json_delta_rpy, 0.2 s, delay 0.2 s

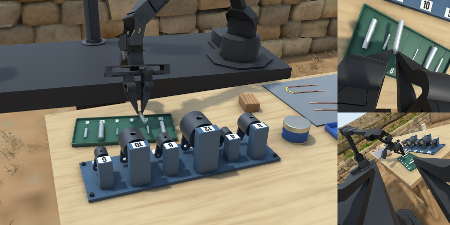R 262 -272 197, 36 93 -8, 91 -37 -20, 66. L 420 72 53, 39 -3 -92, 6 -100 6, 8. Camera 1215 -41 480, -86 20 -48, 22 97 1

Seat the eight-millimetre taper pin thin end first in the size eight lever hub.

{"left": {"position": {"x": 13.6, "y": 21.3, "z": 16.6}, "rotation": {"roll": -8.8, "pitch": -5.8, "yaw": 16.1}, "grip": 0.00}}
